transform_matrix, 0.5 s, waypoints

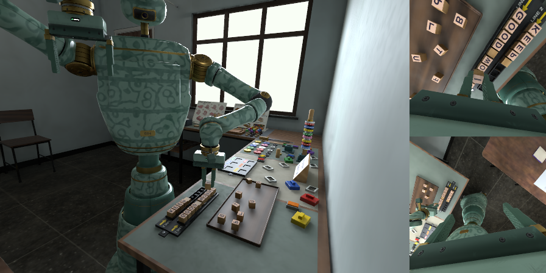R 385 -147 469, 0 0 -100, 0 -100 0, 110. L 325 215 87, -1 1 -100, -45 -89 -1, 21. Base. Camera 965 6 437, -93 27 -24, 27 96 4
right matrix: 1.000 -0.001 -0.004 0.385 -0.001 -1.000 -0.001 -0.147 -0.004 0.001 -1.000 0.469; gripper: 0.110
left matrix: 0.894 -0.449 -0.007 0.325 -0.448 -0.894 0.010 0.215 -0.011 -0.006 -1.000 0.087; gripper: 0.021
base: 0.000 0.000 0.000

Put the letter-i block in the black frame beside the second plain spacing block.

right matrix: 1.000 0.000 -0.001 0.385 0.000 -1.000 0.000 -0.147 -0.001 0.000 -1.000 0.469
left matrix: 0.704 -0.711 -0.010 0.305 -0.710 -0.704 0.011 0.152 -0.014 -0.001 -1.000 0.064; gripper: 0.013
